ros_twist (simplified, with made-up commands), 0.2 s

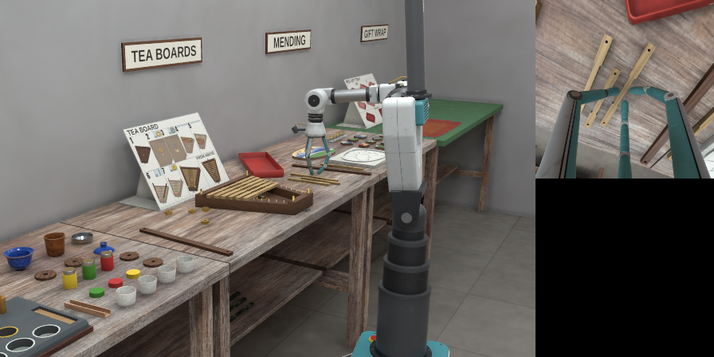R 450 -544 30, 0 0 -100, -20 -98 0, 23, tips 0 -18 200, 16 9 200, -15 9 200. Base. Camera -212 1920 687, 32 -91 -26, -94 -33 1

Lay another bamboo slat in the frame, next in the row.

twist: {linear: {x: -0.002, y: -0.003, z: -0.041}, angular: {x: 0.00, y: 0.00, z: 0.00}}
gripper: {position: 0.023}
thumb: {thumb_x: 0.000, thumb_y: 0.000, thumb_z: 0.000}
index: {index_x: 0.000, index_y: 0.000, index_z: 0.000}
middle: {middle_x: 0.000, middle_y: 0.000, middle_z: 0.000}
cmd_vel: {linear: {x: 0.000, y: 0.000}, angular: {z: 0.00}}
